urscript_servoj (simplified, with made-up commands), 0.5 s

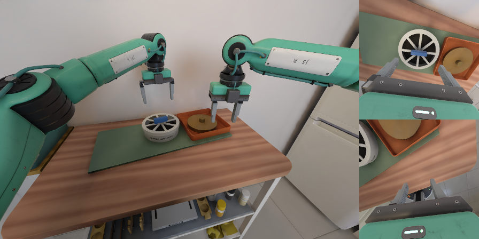R joints 132 51 -107 110 -60 97 -111, 492 -252 182, -1 1 -100, -22 -98 0, 60. L joints 111 -3 -91 44 -74 103 -123, 699 -49 190, 0 -1 -100, 15 -99 1, 110. Torso joints 462. Base. Camera 143 -21 419, 83 -18 -52, -21 -98 0
right: servoj([2.2960, 0.8863, -1.8628, 1.9114, -1.0491, 1.6915, -1.9302])
right: rq_move(115)
left: servoj([1.9360, -0.0494, -1.5808, 0.7659, -1.2897, 1.8016, -2.1409])
left: rq_move(1)
set_torso([0.462])
set_base([0.000, 0.000, 0.0000])

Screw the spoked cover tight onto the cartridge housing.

left: servoj([1.9507, -0.0654, -1.5761, 0.7306, -1.2870, 1.8209, -2.1557])
set_base([0.000, 0.000, -0.0001])
